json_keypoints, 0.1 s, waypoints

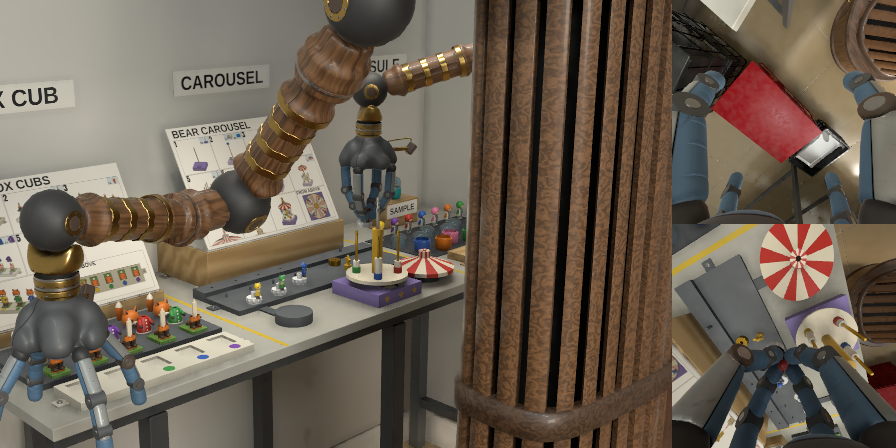R 648 -279 970, 1 0 -100, -42 91 -1, 11, tips 0 -16 179, 14 0 178, 1 15 179, -13 0 179. L 249 653 901, 0 0 -100, 0 -100 0, 195, tips 0 110 179, 110 0 179, 0 -110 179, -110 0 179. Base. Camera -886 1140 1487, 73 -63 -25, -65 -76 0
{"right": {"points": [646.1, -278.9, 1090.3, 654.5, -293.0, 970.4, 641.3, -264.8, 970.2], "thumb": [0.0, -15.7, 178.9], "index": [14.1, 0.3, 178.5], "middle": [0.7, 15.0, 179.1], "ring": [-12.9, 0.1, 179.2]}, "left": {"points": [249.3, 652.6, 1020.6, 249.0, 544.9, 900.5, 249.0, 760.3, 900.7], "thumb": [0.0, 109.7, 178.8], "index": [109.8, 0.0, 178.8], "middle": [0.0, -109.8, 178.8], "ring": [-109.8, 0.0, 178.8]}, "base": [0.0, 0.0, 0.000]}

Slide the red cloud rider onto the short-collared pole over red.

{"right": {"points": [590.3, -288.7, 1129.9, 598.5, -294.6, 1009.9, 582.2, -283.0, 1009.9], "thumb": [0.0, -5.3, 173.5], "index": [0.7, 0.0, 171.0], "middle": [-0.3, -0.2, 170.8], "ring": [2.4, 0.1, 170.2]}, "left": {"points": [248.8, 652.1, 1021.0, 248.7, 544.6, 900.8, 248.6, 760.0, 901.1]}, "base": [0.0, 0.3, 0.000]}
